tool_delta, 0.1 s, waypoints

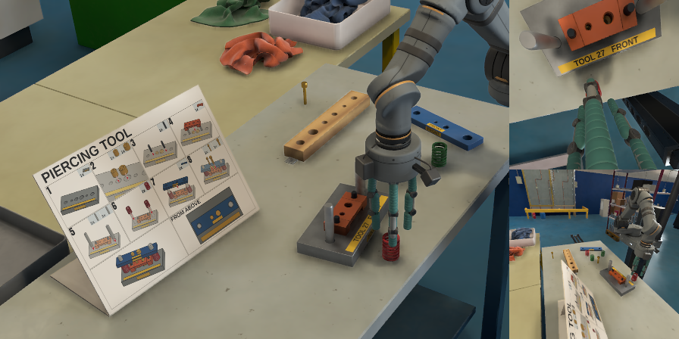R 187 1009 1292, 0 100 0, 10 0 99, 54. Base. Camera 1081, -4 55 83, 100 8 0

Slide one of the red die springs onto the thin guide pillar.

R501500520499500501500 B500500500
